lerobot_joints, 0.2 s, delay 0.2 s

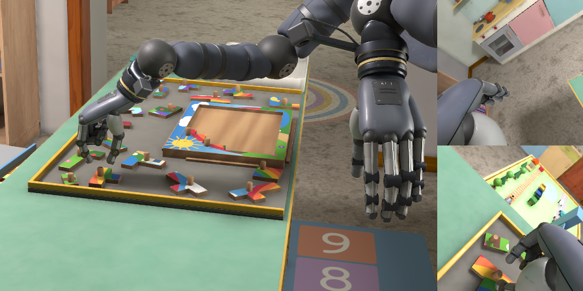R joints 39 8 -36 71 3 -72 42, 664 -113 56, 0 0 -100, 99 -16 0, 13, tips 15 27 125, 15 67 126, 6 44 74, -9 40 66, -21 39 60. L joints 82 86 -90 135 55 -109 127, 360 430 231, 0 0 -100, -17 -99 0, 96, tips 15 12 123, 21 -106 124, 4 -106 125, -13 -107 122, -28 -104 102. Torso joints 720. Base. Camera 707 1186 595, -19 -91 -37, -98 19 5
{"right_j1.pos": 38.8, "right_j2.pos": 8.2, "right_j3.pos": -35.9, "right_j4.pos": 71.3, "right_j5.pos": 3.3, "right_j6.pos": -71.5, "right_j7.pos": 42.0, "right_grip.pos": 14, "right_thumb_x.pos": 14.8, "right_thumb_y.pos": 27.3, "right_thumb_z.pos": 124.6, "right_index_x.pos": 15.2, "right_index_y.pos": 67.4, "right_index_z.pos": 125.6, "right_middle_x.pos": 6.5, "right_middle_y.pos": 44.1, "right_middle_z.pos": 74.0, "right_ring_x.pos": -9.5, "right_ring_y.pos": 40.3, "right_ring_z.pos": 66.1, "right_little_x.pos": -20.8, "right_little_y.pos": 39.3, "right_little_z.pos": 59.6, "left_j1.pos": 82.3, "left_j2.pos": 85.9, "left_j3.pos": -89.9, "left_j4.pos": 135.5, "left_j5.pos": 55.3, "left_j6.pos": -108.6, "left_j7.pos": 126.6, "left_grip.pos": 100, "left_thumb_x.pos": 15.0, "left_thumb_y.pos": 12.0, "left_thumb_z.pos": 123.1, "left_index_x.pos": 21.1, "left_index_y.pos": -105.7, "left_index_z.pos": 124.2, "left_middle_x.pos": 4.0, "left_middle_y.pos": -106.2, "left_middle_z.pos": 125.3, "left_ring_x.pos": -12.5, "left_ring_y.pos": -106.9, "left_ring_z.pos": 121.5, "left_little_x.pos": -28.1, "left_little_y.pos": -104.4, "left_little_z.pos": 102.2, "t1.pos": 720.5, "forward.pos": 0.0, "left.pos": 0.0, "turn_left.pos": 0.0}

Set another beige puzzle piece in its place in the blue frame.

{"right_j1.pos": 38.0, "right_j2.pos": 7.7, "right_j3.pos": -36.2, "right_j4.pos": 68.6, "right_j5.pos": 2.5, "right_j6.pos": -68.4, "right_j7.pos": 42.5, "right_grip.pos": 1, "right_thumb_x.pos": 14.8, "right_thumb_y.pos": 35.6, "right_thumb_z.pos": 124.6, "right_index_x.pos": 15.3, "right_index_y.pos": 58.1, "right_index_z.pos": 125.6, "right_middle_x.pos": 6.4, "right_middle_y.pos": 44.1, "right_middle_z.pos": 73.6, "right_ring_x.pos": -9.5, "right_ring_y.pos": 40.3, "right_ring_z.pos": 65.6, "right_little_x.pos": -21.0, "right_little_y.pos": 39.3, "right_little_z.pos": 59.3, "left_j1.pos": 82.3, "left_j2.pos": 85.9, "left_j3.pos": -89.9, "left_j4.pos": 135.5, "left_j5.pos": 55.3, "left_j6.pos": -108.6, "left_j7.pos": 126.6, "left_grip.pos": 100, "left_thumb_x.pos": 15.0, "left_thumb_y.pos": 12.0, "left_thumb_z.pos": 123.1, "left_index_x.pos": 21.1, "left_index_y.pos": -105.6, "left_index_z.pos": 124.2, "left_middle_x.pos": 4.0, "left_middle_y.pos": -106.2, "left_middle_z.pos": 125.3, "left_ring_x.pos": -12.6, "left_ring_y.pos": -106.9, "left_ring_z.pos": 121.5, "left_little_x.pos": -28.1, "left_little_y.pos": -104.4, "left_little_z.pos": 102.2, "t1.pos": 720.5, "forward.pos": 0.0, "left.pos": 0.0, "turn_left.pos": 0.0}
